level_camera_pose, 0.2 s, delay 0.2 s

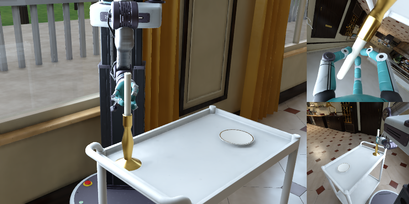R -64 380 986, 18 14 -97, 98 -1 18, 18, tips 0 -21 122, 11 7 121, -11 7 121. Camera 1302, 1 36 93, 100 -2 0
R484595497518514403598499518018t500500500i500500500m500500500

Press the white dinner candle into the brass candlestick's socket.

R484598496518514403598499518003t500515493i499490497m501490497
